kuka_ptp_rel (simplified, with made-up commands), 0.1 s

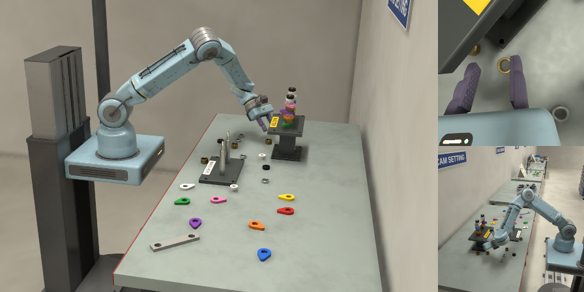R joints -9 49 40 102 -113 83 -69, 595 219 69, 57 -43 -70, -60 -80 0, 41. Torso joints 510. Base. Camera 790 -1773 783, -17 91 -37, 98 20 2

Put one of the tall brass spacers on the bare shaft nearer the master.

PTP_REL {A1 -0.15, A2 0.56, A3 -0.31, A4 -0.06, A5 -0.38, A6 -0.19, A7 0.53}
